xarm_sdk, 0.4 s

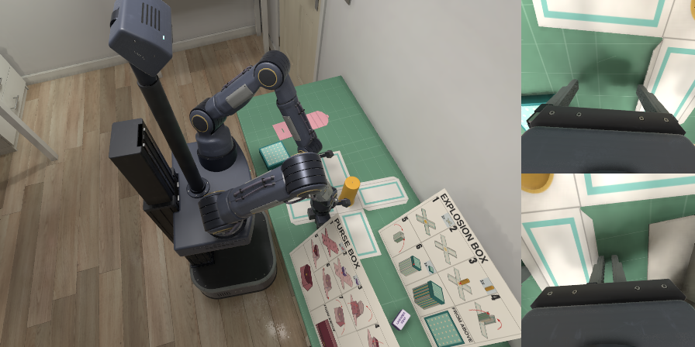R 403 -190 13, 0 -6 -100, 0 -100 6, 13. L 402 16 24, 0 6 -100, 1 -100 -6, 109. Base. Camera 172 -635 1154, 4 53 -85, 98 -17 -6
right.set_servo_cartesian([403.0, -190.3, 12.9, 176.8, 0.0, 0.3])
right.set_gripper_position(101)
left.set_servo_cartesian([402.0, 15.7, 24.4, -176.7, 0.0, 0.3])
left.set_gripper_position(842)
base.move(0.0, 0.0, 0.0)

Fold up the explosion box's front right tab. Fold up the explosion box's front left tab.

right.set_servo_cartesian([402.8, -189.2, 12.2, 177.0, 0.0, 0.4])
right.set_gripper_position(104)
left.set_servo_cartesian([401.9, -0.1, 26.1, -177.0, 0.0, 0.2])
left.set_gripper_position(844)
base.move(0.1, 0.0, 0.0)
